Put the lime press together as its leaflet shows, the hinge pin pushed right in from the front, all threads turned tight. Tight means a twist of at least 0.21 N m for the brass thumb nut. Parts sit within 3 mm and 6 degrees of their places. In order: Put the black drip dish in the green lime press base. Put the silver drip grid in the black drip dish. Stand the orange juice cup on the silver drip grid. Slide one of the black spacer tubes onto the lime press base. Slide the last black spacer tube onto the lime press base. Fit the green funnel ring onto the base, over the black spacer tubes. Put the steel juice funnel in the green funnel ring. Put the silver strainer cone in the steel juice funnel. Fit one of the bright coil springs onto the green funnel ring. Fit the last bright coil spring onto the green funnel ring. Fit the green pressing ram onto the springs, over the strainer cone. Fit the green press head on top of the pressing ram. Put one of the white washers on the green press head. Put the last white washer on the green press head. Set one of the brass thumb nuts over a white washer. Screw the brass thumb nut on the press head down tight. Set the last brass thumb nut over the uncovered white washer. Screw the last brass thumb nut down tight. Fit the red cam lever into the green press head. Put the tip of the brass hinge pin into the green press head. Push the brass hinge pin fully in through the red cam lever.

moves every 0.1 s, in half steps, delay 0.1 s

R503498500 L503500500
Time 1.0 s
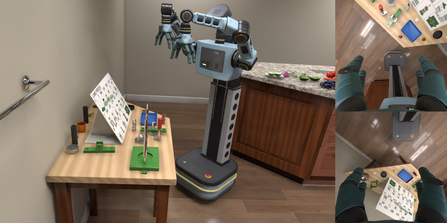C523 R499566690500600500569500428112t519434631i519566631m481566631r481434631e507528764 L525571606500600500431500572112t519566631i519434631m481434631r481566631e600531611

B500501497
B501503491
B503506481
B505510470
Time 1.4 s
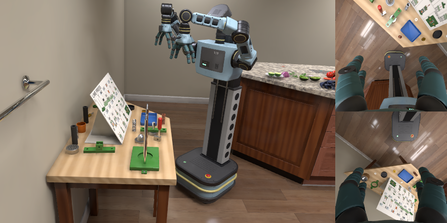C523 R499566691500600500568500427112t519434631i519566631m481566631r481434631e508527765 L524571607500600500432500573112t519566631i519434631m481434631r481566631e599531611

B507514460
B508516452
R504500499 L504498499 B510519444
B511521436
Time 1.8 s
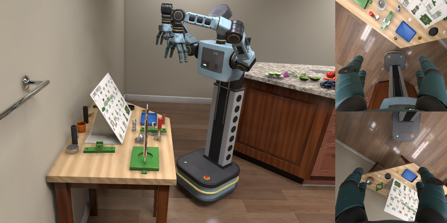C523 R500566696500600500559500419112t519434631i519566631m481566631r481434631e516527768 L514571610500600500441500581112t519566631i519434631m481434631r481566631e591531606

B513523429
B514524424
B514526420
B515527417
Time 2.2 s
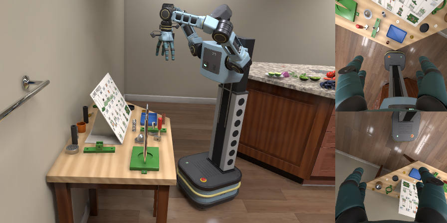C523 R502566707500600500541500409112t519434631i519566631m481566631r481434631e532528774 L498571620500600500459500591112t519566631i519434631m481434631r481566631e573531600

B515528415
B516528414
B515528415
B515528416
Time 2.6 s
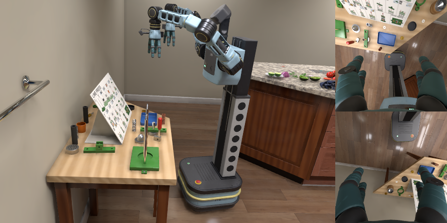C523 R508566718500600500518500402112t519434631i519566631m481566631r481434631e552528776 L483570634500600500482500598112t519566631i519434631m481434631r481566631e551531597

B514527419
B514525423
B513523429
B511521435
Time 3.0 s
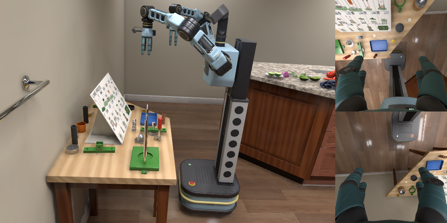C523 R515566727500600500495500400112t519434631i519566631m481566631r481434631e572528773 L472571651500600500505500600112t519566631i519434631m481434631r481566631e530531599

B510519442
B509516450
B507514460
B505511469
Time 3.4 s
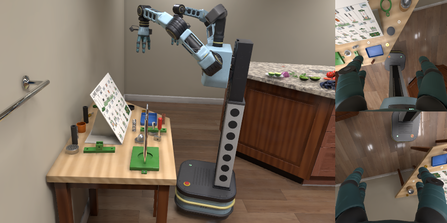C523 R521566732500600500479500402112t519434631i519566631m481566631r481434631e586528768 L467571664500600500521500598112t519566631i519434631m481434631r481566631e514531604

B503507479
B502503489
hold
hold
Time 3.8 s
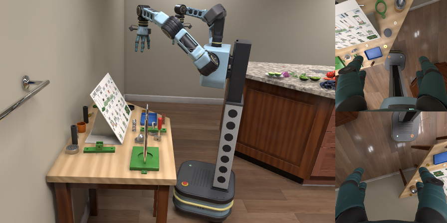C523 R523566733500600500474500403112t519434631i519566631m481566631r481434631e591528766 L466571668500600500526500597112t519566631i519434631m481434631r481566631e509531607

hold
hold
L500504497500502500500t500499500i500501500m500501500r500499500
L493530495500508500500t500488500i500512500m500512500r500488500
L483564496500518500500t500488500
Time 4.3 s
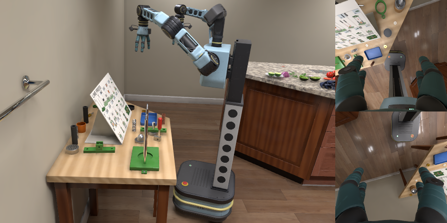C523 R523566733500600500474500403112t519434631i519566631m481566631r481434631e591528766 L466571669500600500526500597112t519566631i519434631m481434631r481566631e509531607

L473598495500526500500t500489500i500511500m500511500r500489500
L466618493501532499500t500489500i500511500m500511500r500489500
L463630493503536500500t500493500i500507500m500507500r500493500
L463634493501536501500t500492500i500512501m500512501r500488501e466552493
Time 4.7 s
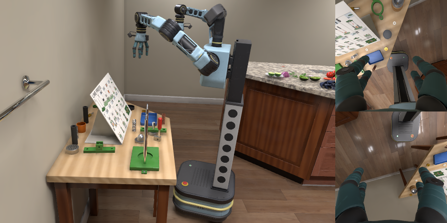C523 R523566734500600500474500403112t519434631i519566631m481566631r481434631e591528766 L462583668500600499537500593087t519551631i519448631m481448631r481552631e505536605

L463634493501538501500t500497500i500503500m500503500r500497500e467554500
L463634493501538501500t500499500e469556504
L463636493501538501500t500487499i500518498m500518498r500482498
L463636493501538501500t500500499i500501499m500501499r500499499
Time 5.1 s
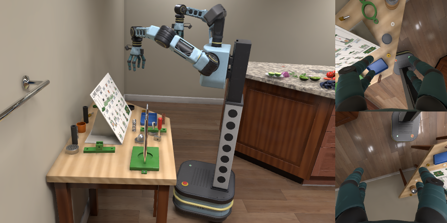C523 R523566733500600500474500403112t519434631i519566631m481566631r481434631e591528766 L456604668501600500555500584073t519544631i519455632m481455632r481545632e500544605

L463638493501536501500
L463636493501536501500t500506500
L468638494501536501500r500504500
L472636496500536503500
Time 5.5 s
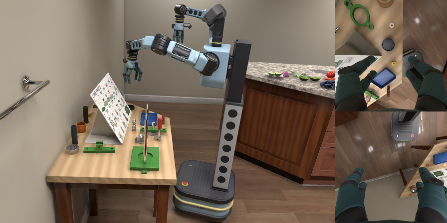C523 R523566733500600500474500403112t519434631i519566631m481566631r481434631e591528766 L450625667501600500570499571070t519543631i519458631m481458631r481542631e495555607

L480632496500530503500
L489622497500522503500
L494604497e495558521
L499584499501506501500e498544521
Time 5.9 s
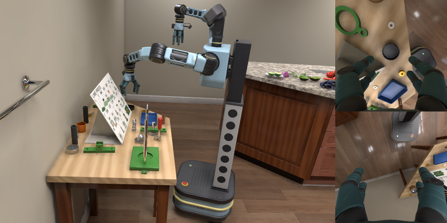C523 R523566734500600500474500403112t519434631i519566631m481566631r481434631e591528766 L446646666501600499581500558071t519544631i519456631m481456631r481544631e492567610

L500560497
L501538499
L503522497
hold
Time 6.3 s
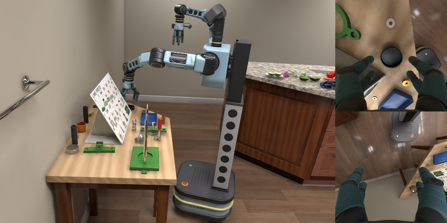C523 R523566734500600500474500403112t519434631i519566631m481566631r481434631e591527766 L446658666501600500583499556071t519544631i519456631m481456631r481544631e492573613

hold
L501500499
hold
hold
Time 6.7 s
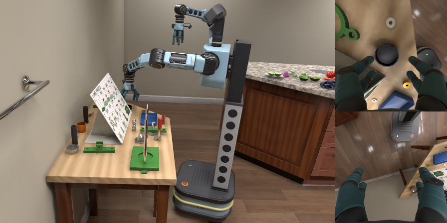C523 R523566733500600500474500403112t519434631i519566631m481566631r481434631e591527766 L446659666500600500583500556071t519544631i519456631m481456631r481544631e492574613

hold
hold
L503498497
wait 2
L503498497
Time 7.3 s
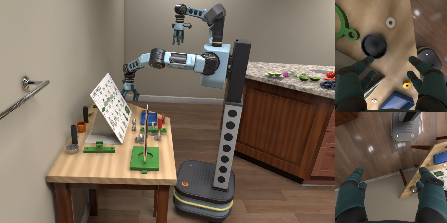C523 R523566734500600500474500403112t519434631i519566631m481566631r481434631e591527766 L446659666500600500583500556071t519544631i519456631m481456631r481544631e492574613

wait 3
L501464499
L501428499
L501388499
L503366497
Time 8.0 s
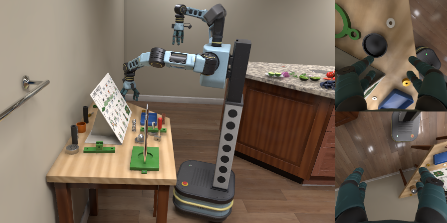C523 R523566734500600500474500403112t519434631i519566631m481566631r481434631e591527766 L446655666500600500583500556071t519544631i519456631m481456631r481544631e492571612

L503354497500500500500
L504356499
L503392497500500500500
hold
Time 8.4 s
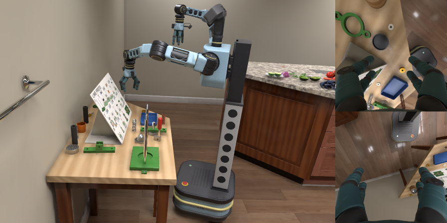C523 R523566733500600500474500403112t519434631i519566631m481566631r481434631e591527766 L446634666500600500583500556071t519544631i519456631m481456631r481544631e493561608

hold
hold
hold
hold
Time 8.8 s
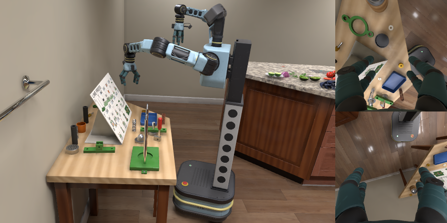C523 R523566733500600500474500403112t519434631i519566631m481566631r481434631e591527766 L446626666500600500583500556071t519544631i519456631m481456631r481544631e494558607

B500500499
B500500489
B499500472
L503498500 B498500454
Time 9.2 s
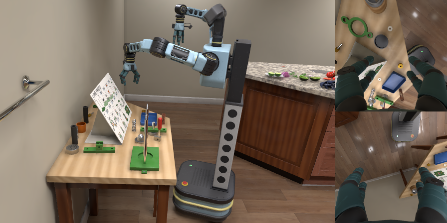C523 R525566734500600500473500404112t519434631i519566631m481566631r481434631e592527766 L446626669500600500584500554071t519544631i519456631m481456631r481544631e493558608

B498500443
B498500439
B498500445
B498500459
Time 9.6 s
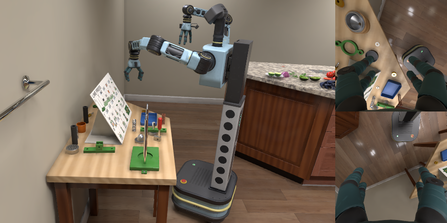C523 R539566744500600500458500409112t519434631i519566631m481566631r481434631e609527764 L451626692500600500591500540071t519544631i519456631m481456631r481544631e488558623

B499500479
hold
hold
hold
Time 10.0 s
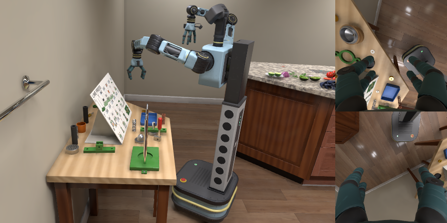C523 R544566747500600500453500412112t519434631i519566631m481566631r481434631e618527763 L453626699500600500594500535071t519544631i519456631m481456631r481544631e486558631

hold
hold
L487490474500478500500
L469480449500454500500
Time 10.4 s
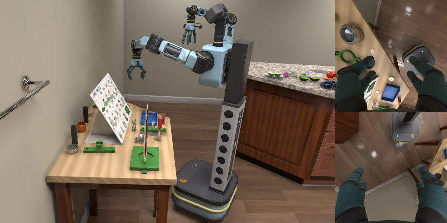C523 R544566747500600500453500412112t519434631i519566631m481566631r481434631e618527763 L453626699500600500593500536071t519544631i519456631m481456631r481544631e486558631

L452472424500432500500
L444468413500422500500
L441468407500418500500
L441470407500416500500
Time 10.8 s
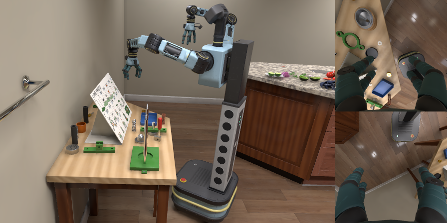C523 R544566747500600500453500412112t519434631i519566631m481566631r481434631e617527763 L446622689500600500576500565071t519544631i519456631m481456631r481544631e485556624

L443478409500416500500
L443488411500420500500
L449504422500426500500
L459522435499434501500
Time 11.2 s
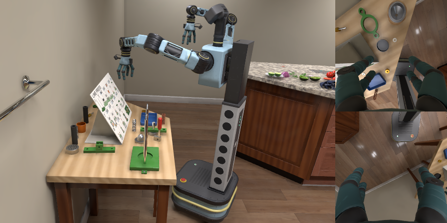C523 R544566747500600500453500412112t519434631i519566631m481566631r481434631e618527763 L437619675500600501541499591071t519544631i519456631m481456631r481544631e485554616

L472550452497448500500
L483576470497462500500
L492602483e486556499
L496620493e484570504
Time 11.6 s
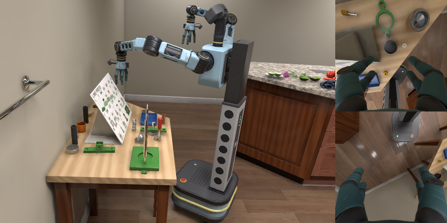C523 R544566747500600500453500412112t519434631i519566631m481566631r481434631e617527763 L432627668500600500513500599071t519544631i519456631m481456631r481544631e484557613

L500628497501496501500
L503626497
L503612497
L504592499
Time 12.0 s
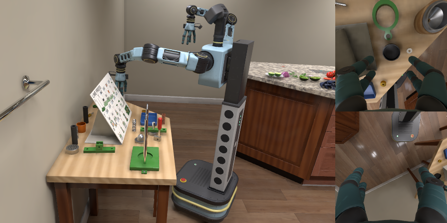C523 R544566747500600500453500412112t519434631i519566631m481566631r481434631e617527763 L431647667501600500510500599072t519544631i519456631m481456631r481544631e482568613

L503568500
L503544500
L501524499
hold
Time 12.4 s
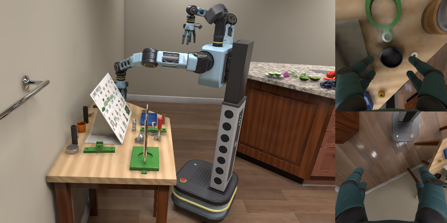C523 R544566747500600500453500412112t519434631i519566631m481566631r481434631e618527763 L431658667500600500510500599072t519544631i519456631m481456631r481544631e481574615

L501504499
hold
hold
hold
L503520500
